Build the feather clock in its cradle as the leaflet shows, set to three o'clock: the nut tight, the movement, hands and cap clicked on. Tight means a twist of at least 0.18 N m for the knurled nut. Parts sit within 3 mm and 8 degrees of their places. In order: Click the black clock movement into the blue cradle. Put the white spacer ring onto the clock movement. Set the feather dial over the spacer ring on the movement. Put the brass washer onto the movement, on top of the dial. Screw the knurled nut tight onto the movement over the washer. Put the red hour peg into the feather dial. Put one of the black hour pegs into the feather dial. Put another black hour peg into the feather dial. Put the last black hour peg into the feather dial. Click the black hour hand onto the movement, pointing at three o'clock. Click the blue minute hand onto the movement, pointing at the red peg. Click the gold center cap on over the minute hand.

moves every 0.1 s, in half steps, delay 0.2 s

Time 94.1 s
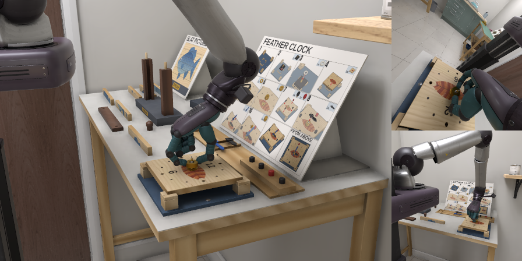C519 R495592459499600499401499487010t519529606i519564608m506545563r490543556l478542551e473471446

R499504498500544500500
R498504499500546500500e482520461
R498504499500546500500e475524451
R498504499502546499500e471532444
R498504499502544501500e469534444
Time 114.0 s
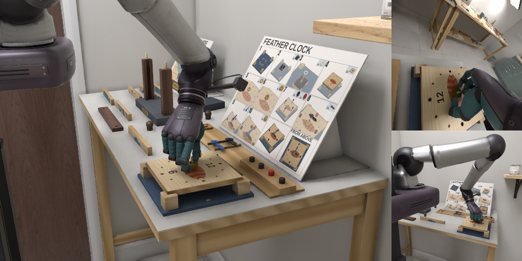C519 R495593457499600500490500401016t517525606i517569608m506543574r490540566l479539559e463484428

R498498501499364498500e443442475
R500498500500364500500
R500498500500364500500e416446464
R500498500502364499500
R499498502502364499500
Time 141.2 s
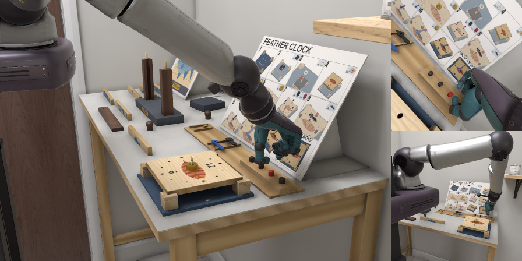C519 R539592460501600500580500560012t517528606i517566608m506544574r490540566l478539559e451488417

R497530503
R498518501
R496514501
hold
R498506501
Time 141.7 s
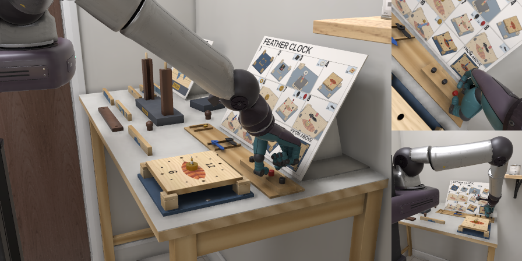C519 R539599460500600500580500560012t517528606i517566608m506544574r490540566l478539559e453493417

hold
R498500501
hold
Rt500505500i501495500
hold
hold
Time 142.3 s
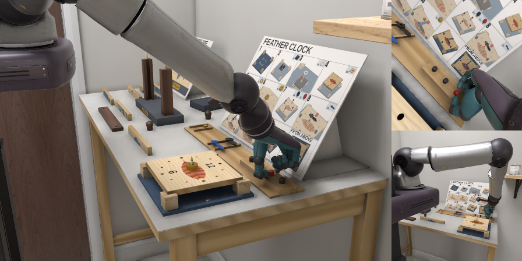C519 R539600460500600500580500560011t517529606i518565608m506544574r490540566l478539559e453494417

Ri500495500
Rt500501500i500495500
Rt500502500i500495500
Rt500499500i500499500
Rt501502499i501497498m500500499r500500499l501500499
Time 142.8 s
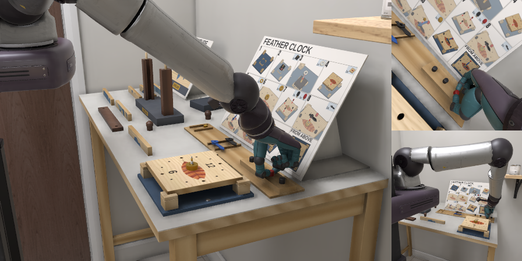C519 R539600460500600500580500560003t517533606i518558608m506544574r490540566l478539559e453494417

Rt501505497i501495496m500500497r500500497l501500497
Rt501507497i501493496
Ri501494497m500500497r500500497l501500497
Rt500507497i501492497m500500497r500500497l501500498
Rm500500497l500500498
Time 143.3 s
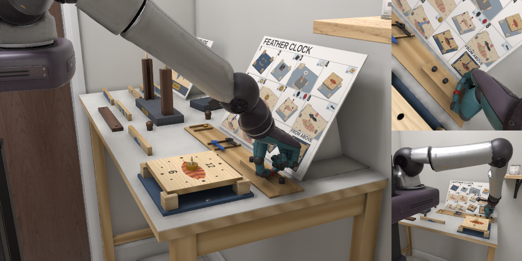C519 R539600460500600500580500560001t518534606i518557607m506544571r490540563l479539556e453494417

Rm500500497r500500497l500500498
Rm500500497l500500498
Rm500500497r500501497l500501498
R498498501
R498490501m500500497l500501498
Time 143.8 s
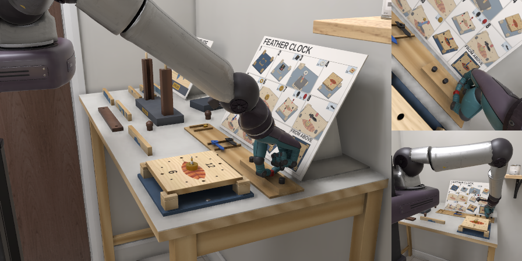C519 R539600460500600500580500560001t518534606i518557608m507544566r490540558l479540553e453494417

R498482501r500501498
R498476501
R494470502m500501499r499501499l500501499
R476456505499500498500
R454440507498500494500
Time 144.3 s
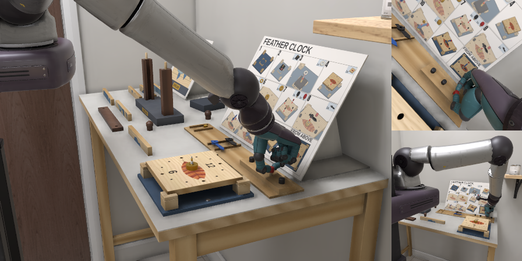C519 R538596460501600500580500560001t517534606i518557608m507544563r490542556l478541551e452491417

R426440509498500492500t501507497r500502499
R407454511
R400472513
R401488512501500502500
R415502510502500506500
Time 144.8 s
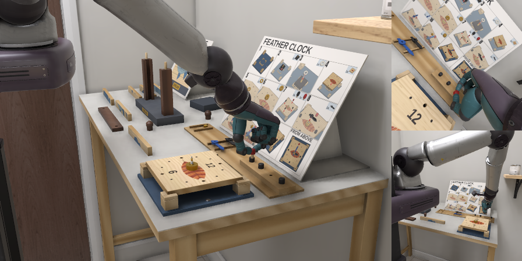C519 R524586462504600499580497560002t517534606i518557608m507545563r490543555l478542551e442476415

R434514509502500508500
R460518506
R480518504
R492512502501500502500
hold
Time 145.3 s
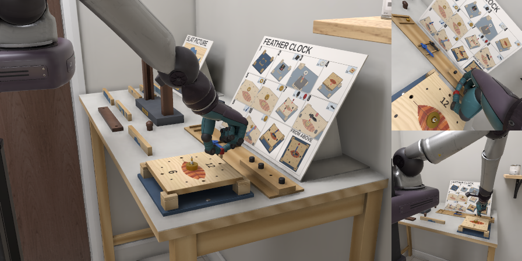C519 R511588463501600500580499560002t517534606i518557608m507545563r490543555l478542551e437473414

hold
R498500501
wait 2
R499504502
R499508502
R499510502
R500508500
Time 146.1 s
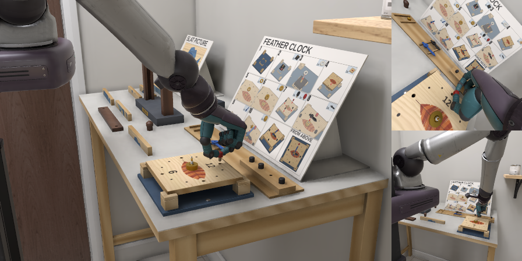C519 R511590463500600500580500560002t517534606i518557608m507545563r490543555l478542551e438474414

R498508501
R498506501
R498506501
hold
hold
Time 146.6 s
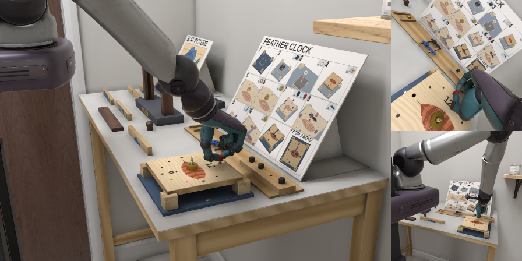C519 R511592463500600500580500560002t518534606i518557608m507545563r490543555l478542551e439476414

Ri502492495
hold
hold
R498504501
R498506501
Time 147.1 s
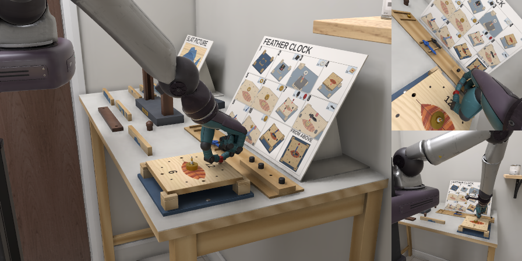C519 R511592463500600500580500560002t518534606i519557608m507545563r490543555l478542551e439476414

R498508501
R498506501
hold
hold
hold
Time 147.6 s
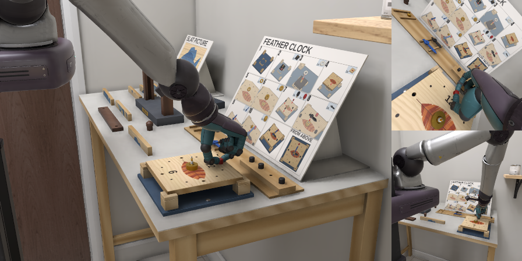C519 R511594463500600500580500560002t518534606i519557608m507545563r490543555l478542551e440477414

Rt500503499i500496498
Rt500501500i500499500
Rt500498500i500502500
Rt500495500i500504500
Rt500491501i499510499m500499503r500499502l500499501
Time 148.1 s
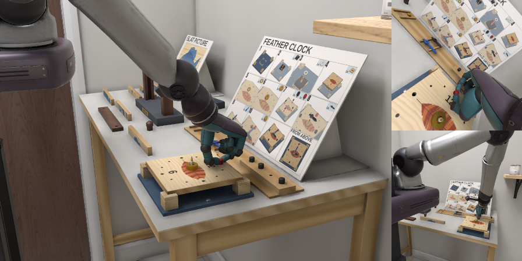C519 R511594463500600500580500560003t517533606i519558608m507545563r490543555l478542551e440477414

Rm500499506r500496504l501498505
Rt500498500i499505500r500499505l500499504
Rm500500506r500499503l501498504
Rm500500506r500501504l500499504
Rr500500504l501499504
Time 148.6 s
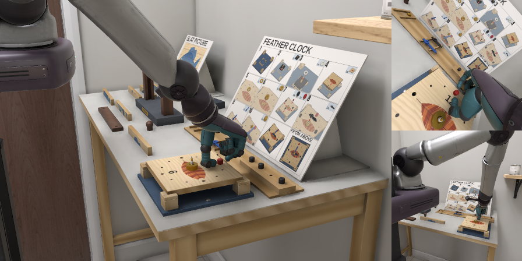C519 R511594463500600500580500560014t517526607i518567608m507544569r490541560l478540555e440477414

hold
Rr500500502
Rl500500501
Rr500499501
R498496501r500499501
R498486501r500499501
R497476503
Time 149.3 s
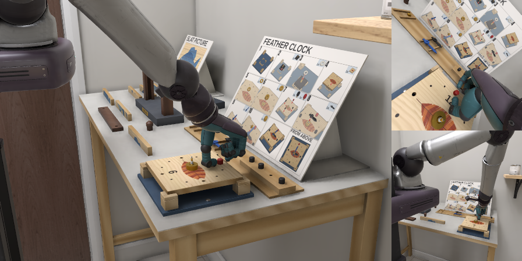C519 R511594463500600500580500560013t517527606i518567608m507544574r490540565l479539560e440477414

R497466503
R499460504t500501500i500499500
R515446514499500498500t500503499i500497499m500500499r500500499l500500499
R534438532499500496500t500501500i500499500m500500501r500500501l501500500
R557452552499500496500
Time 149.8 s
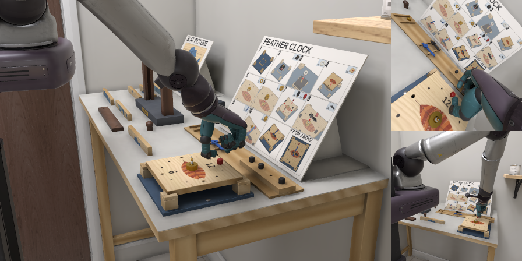C519 R512587464501600500580499560012t518528606i518566608m507544574r490540566l478539559e438472415

R572480567r500500501
R577514569
R570534561501500502500
R550546544
R529548527501500504500
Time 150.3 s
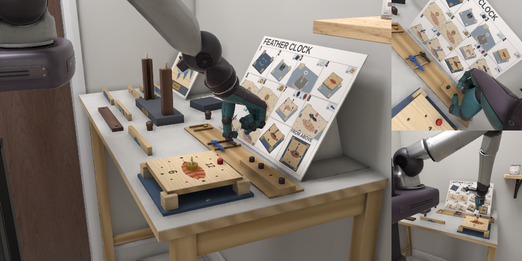C519 R526584476502600500580499560011t517528606i518566608m507544575r490540566l479539560e453469426

R512538513
R504526505
R501514502
R499506502
hold
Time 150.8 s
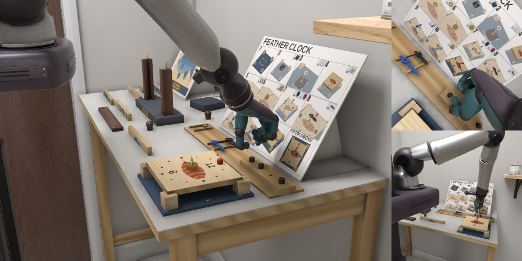C519 R530591479500600500580500560011t517528606i518566608m507544575r490540566l479539560e460475428

hold
hold
R498516501
R498532501
R498540501
R498532499
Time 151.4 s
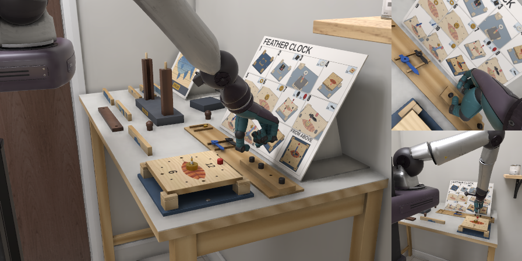C519 R530594480500600500580500560011t517528606i518566608m507544575r490540566l479539560e461477429

R498520499
R498514501
R499508502
hold
R498502501
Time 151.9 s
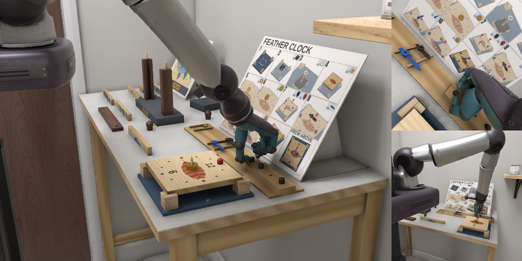C519 R531599479500600500580500560011t517528606i518566608m507544575r490540566l479539560e462481428

hold
Rt500505500i500495500
hold
Ri500495500
Rt500502500i501495500
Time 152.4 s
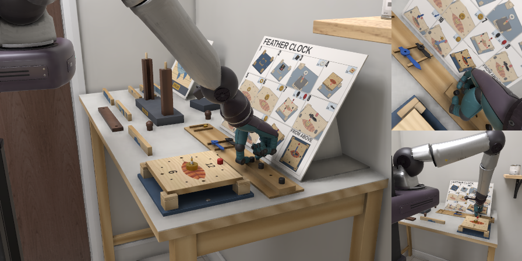C519 R531600479500600500580500560006t517531607i518562608m507544575r490540566l479539560e462481428

Ri501495500
Rt500502500i501495500
Rt500500499i500499499m500500499r500500499
Rt501503497i501497497m500500497r500500498l500501498
Rt501506496i501494496r500500497l500500497
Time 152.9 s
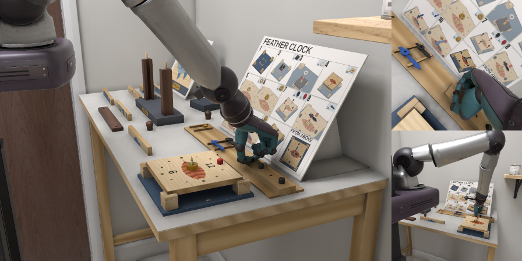C519 R531600479500600500580500560003t517533607i519557609m507544575r490540566l479539560e462481428

Rm500500497r500500497
Rt501507498i501492497m500500497r500500497l501500497
Rm500500497r500500497
Rm500500497r500500497l501501498
Ri501492496m500500497r500500497l500500498
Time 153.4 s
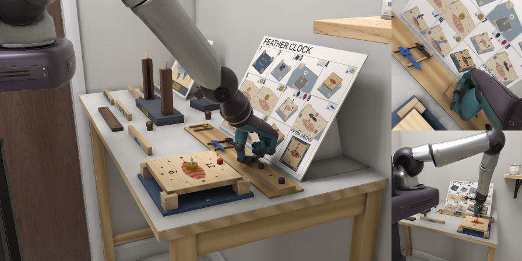C519 R531600479500600500580500560001t518534606i519557608m507544569r490540561l480539555e462481428

hold
Rm500500497r500501497l500500498
R498498501
R498490501m500500497
R498482501m500501498r499501499l500501499
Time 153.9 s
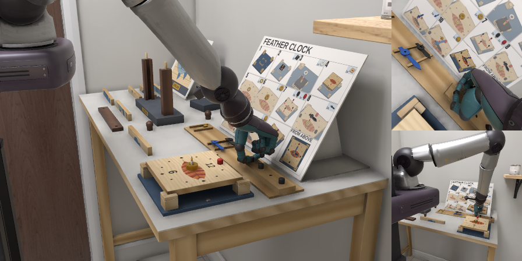C519 R531600479500600500580500560001t518534606i518557608m507544565r491540558l479540553e462481428

R498476501
R495470497499500498500
R484454482498498492500m500500499r500501499l500501499
R472438460495498483500
R456434436496498478500
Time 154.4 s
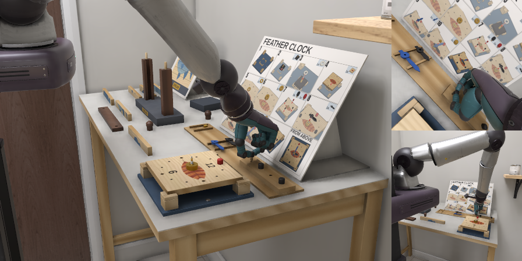C519 R530595479501600500580499560002t518534606i518557608m507545563r490541557l478541551e460477428

R444444423496498478500
R436460417497498482500
R432474416
R428488417
R428498417501500504500
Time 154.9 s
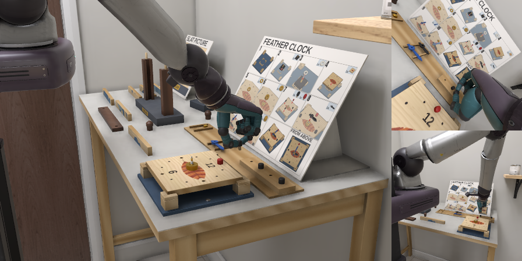C519 R519584463515599497578490561002t518534606i518557608m507545562r490542556l478541551e438472415

R430508418503502512500
R436516423503502518500
R448522436504502522500
R463526451504502520500
R479522471505502515500
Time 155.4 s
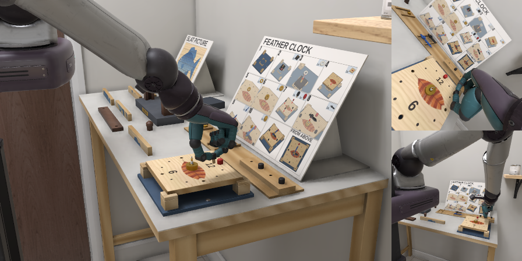C519 R505586446507600498579495561002t518534606i518557608m507545562r490542556l478541551e415481405

R489518484
R494510495
R498506501499500502500
hold
hold
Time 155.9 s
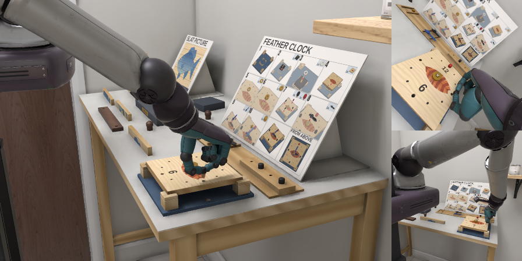C519 R502589442500600500580500560002t518534606i518557608m507545562r490542556l478541551e413485404

R498500501500500500500
hold
hold
R499498502
hold
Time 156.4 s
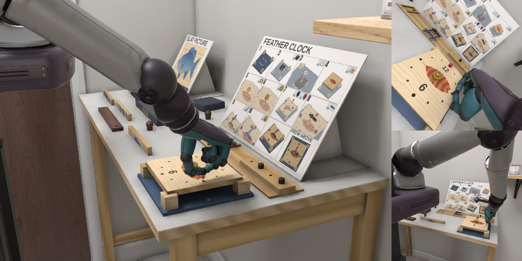C519 R502590442500600500580500560002t518534606i518557608m507545562r490542556l478541551e414485404

hold
R499498504
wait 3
R501504502
R501508502
R501512502
R499510502
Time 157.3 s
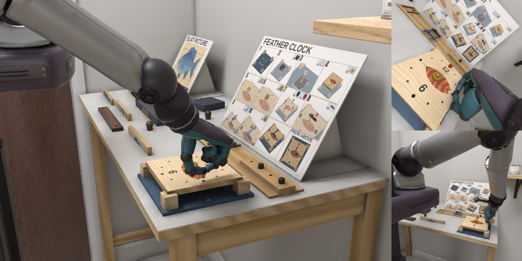C519 R502590442500600500580500560002t518534606i518557608m507545562r490542556l478541551e414485404

R498508501
R498508501
hold
R499504502
Rt500507497i502492495r500501499
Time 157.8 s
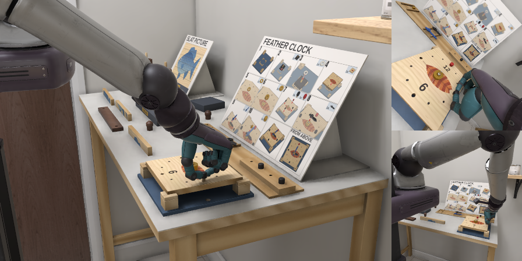C519 R502592442500600500580500560002t518534606i518557608m507545562r490542556l478541551e415487404

hold
hold
R499502502
R499506502
R498508501
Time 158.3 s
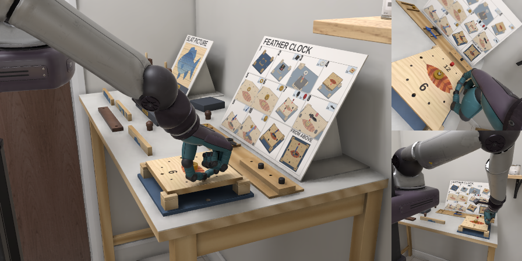C519 R502593442500600500580500560002t517534606i519557608m507545562r490543555l478541551e415487404

R498506501
hold
hold
hold
hold
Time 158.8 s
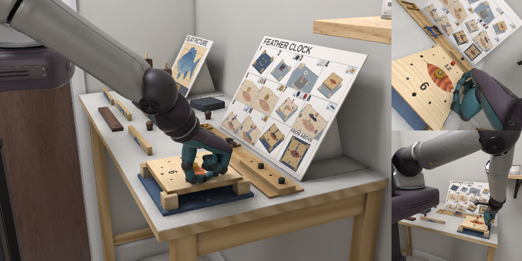C519 R502594442500600500580500560001t517534606i519557608m507545562r490543555l478541551e415488404

hold
hold
R498500501
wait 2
Rt501503499i500496498
Rt500501500i500499500
Rt500498500i500502500
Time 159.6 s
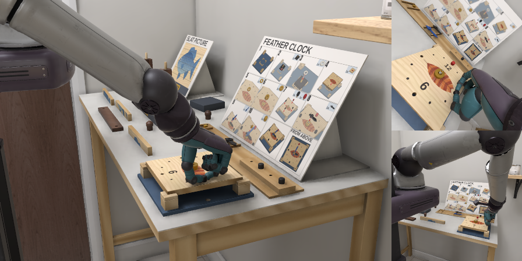C519 R502594442500600500580500560002t517534606i519557608m507545562r490543555l478541551e415488404

Rt500496500i500504500
R501500502t500491501i499510499m500499503r500499502l500499501
Rm500499507r500498506l500498505
Rt500497500i499506500m500498507r500499504l500499504
Rt500501499i499501500m500500506r500499503l500499503
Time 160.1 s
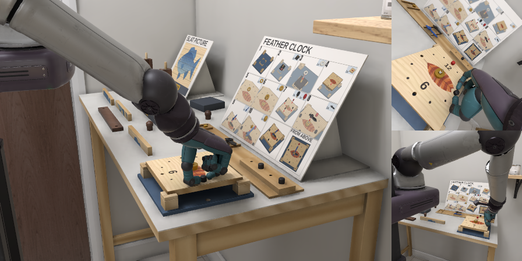C519 R502594442500600500580500560013t517526607i518566608m507544566r490541558l478540552e415488404

Rm499500505r500499505l501499504
Rl501499504
Rm500500503r500500504l501500504
hold
Rr500500501
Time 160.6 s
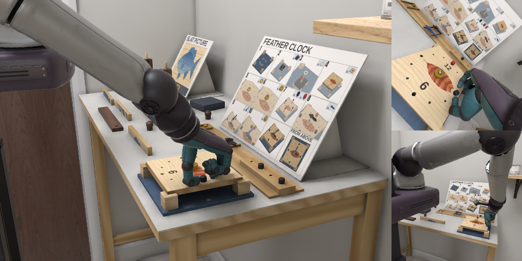C519 R502594442500600500580500560013t517527606i517567608m506543574r490540565l479539559e416488404

hold
R499498502
R499488502
R499476502
R498464501
R499458502499500498500
R510450514497504490500t500503499i500497499m500500499r500500499l500500499
R525444528496510480500t500500501i500499500m500501500r499500500l500500499
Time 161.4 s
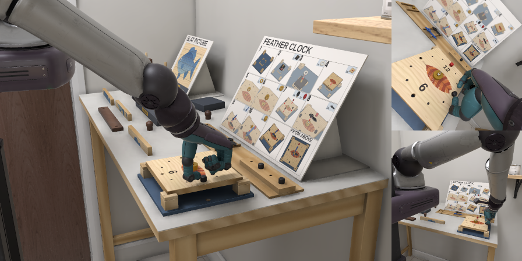C519 R502590442500600500580500560013t517527606i517567608m507543574r490540566l479539560e414484404

R546452549495514476500t500503499i500497499m500500499
R562470561495516476500t500500501i500500501m500500501r500500501l500500501
R573488570497516482500
R578500573499516488500
R580506572501514498500t500499500
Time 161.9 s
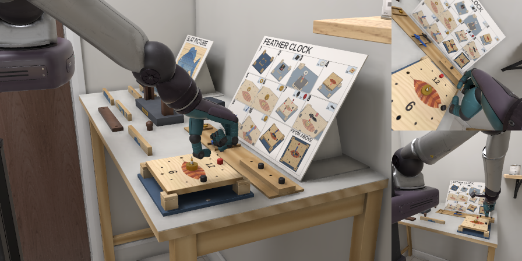C519 R513581451514599496585490552010t517529606i518565608m507543574r490540566l479539560e426470411

R581512570503514503500
R577522565506514513500
R572532560506516519500
R555540546506514521500
R537540533506510519500
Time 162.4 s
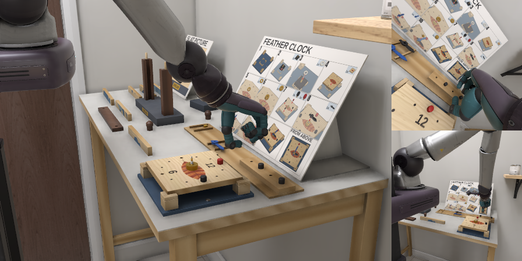C519 R528584464511599497589491544011t517528606i518565608m507543575r490540566l479539560e454465429

R517532516503506512500
R506522507502504506500
R501512502
hold
R498502501
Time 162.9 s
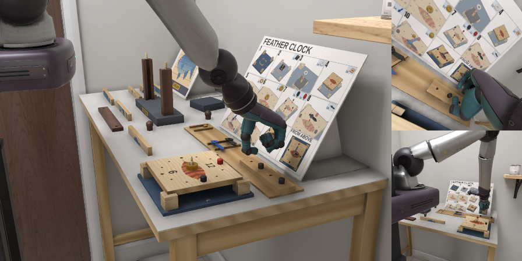C519 R535591470500600500593500538011t517528606i518565608m507543575r490540566l479539560e463468435

hold
hold
R496516501
R496532499
R496538499
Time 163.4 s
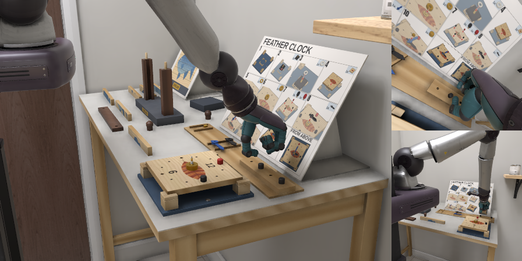C519 R535592470500600500593500538011t517528606i518565608m507543575r490540566l479539560e463469435

R498530499500502500500
R498520501
R498514501
R498510501
hold
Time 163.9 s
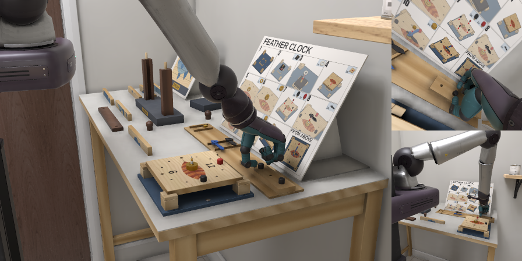C519 R534599470500600500593500537011t517528606i518565608m507543575r490540566l479539560e466474435

hold
hold
Rt500505500i500495500
hold
Ri501494500
Ri501494500
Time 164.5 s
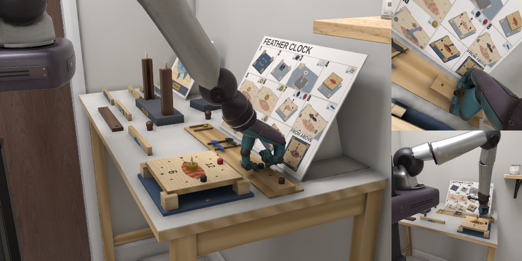C519 R534600470500600500593500537006t517532606i518562608m507543575r490540566l479539560e466475435

Ri501494500
Rt500498500i500499499
R498500501t501501498i500498497m500500499r500500499l500500499
Rt501505497i501496497m500500497r500500497l501500497
Rt501507497i501494497
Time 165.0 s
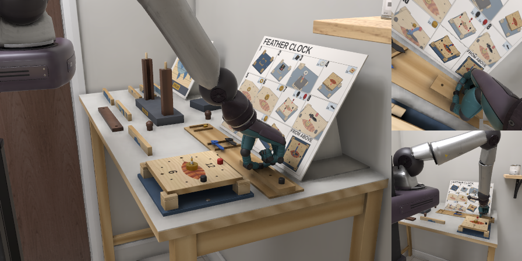C519 R534600470500600500593500537004t517532606i518557608m507543574r490540566l479539560e466475435

Rm500500497r500500497l501500497
Rt500507498i501492497m500500497r500500497l501500497
Rt500505498i501493497m500500497r500500497
Rt500503499i501495498m500500497r500500497l500500498
Rt501502499i501496499m500500497r500500497l500500498
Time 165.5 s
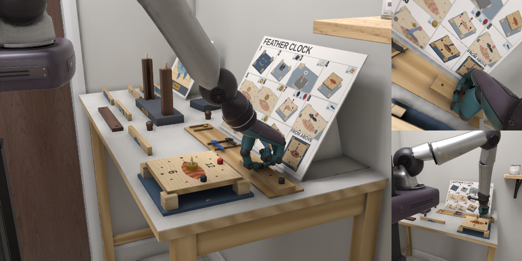C519 R534600469500600500593500537001t517534606i518557608m507543569r490540561l480539555e466475435

Ri501496498m500500497r500501498l500501498
Rt500502499
R498498501m500501498r499502499
R498492501
R498482501
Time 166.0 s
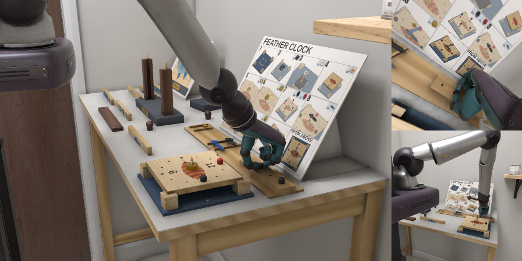C519 R534600469500600500593500537001t518534606i519557608m507544566r490541558l479540553e466475435

R498476501
R494470500499500498500
R470452490497500490500
R446434478496500480500
R421426465497500474500
